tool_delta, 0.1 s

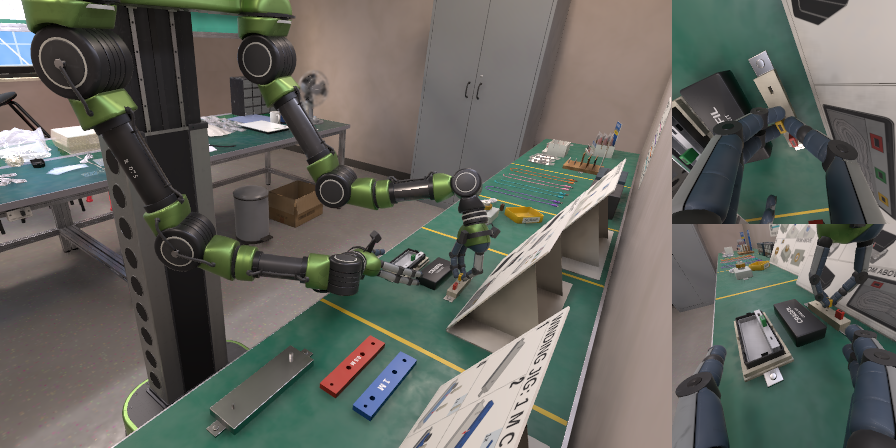R 185 536 903, 82 31 48, 51 0 -86, 126, tips 0 -75 146, 12 74 147, -12 74 147. L 359 550 891, -5 100 4, 39 6 -92, 0, tips 0 9 145, 12 -7 146, -12 -9 147. Base. Camera 596, 2 43 90, 100 -5 0

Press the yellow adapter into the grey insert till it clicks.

R500500500t500500500i500500500m500500500 L483483476500500500501t500495498i500502499m500505497 B500500500
